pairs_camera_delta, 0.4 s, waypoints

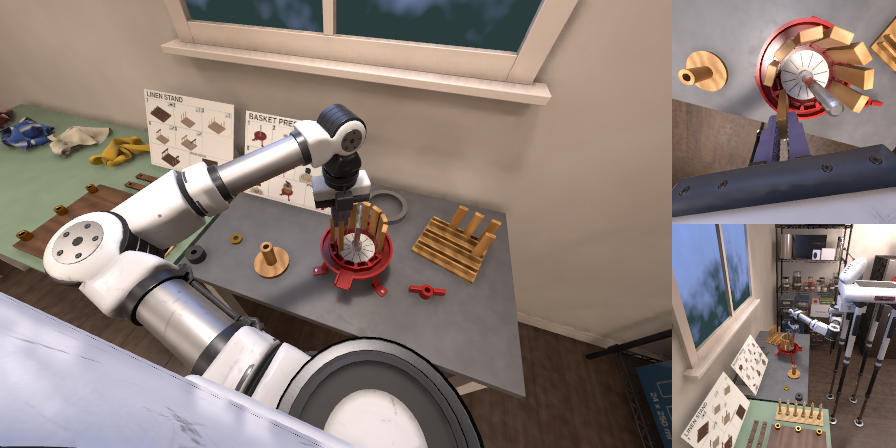R 10 -9 578, 1 64 77, 98 -16 11, 11. Base. Camera 692, 0 -64 -77

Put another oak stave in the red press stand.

position x=-18 y=-3 z=+21 rotation rx=+0.1 ry=+0.0 rz=+0.5 grip=-11 | base forward=-1 left=+0 turn_left=+0.0
